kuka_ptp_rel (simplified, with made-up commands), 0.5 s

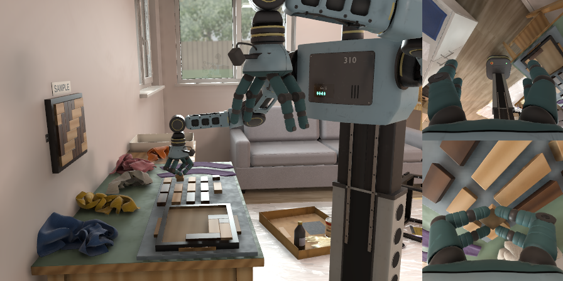R joints -31 42 44 82 50 -86 -43, 220 -639 54, 0 -1 -100, 100 10 0, 5, tips 19 -11 109, 19 11 109, -19 12 109, -19 -12 109. L joints 104 19 -87 63 -82 102 -45, 560 108 396, 0 0 -100, 0 -100 0, 112, tips 19 66 131, 19 -66 131, -19 -66 131, -19 66 131. Torso joints 817. Camera 1074 537 491, -65 -74 -20, -75 66 -2

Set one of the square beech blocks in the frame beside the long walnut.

R: PTP_REL {A1 5.67, A2 -2.16, A3 -11.01, A4 11.68, A5 -4.53, A6 -3.86, A7 15.07}
R: GRIP(0.0)
L: PTP_REL {A1 0.02, A2 -0.01, A3 0.01, A4 0.07, A5 0.01, A6 0.01, A7 0.08}
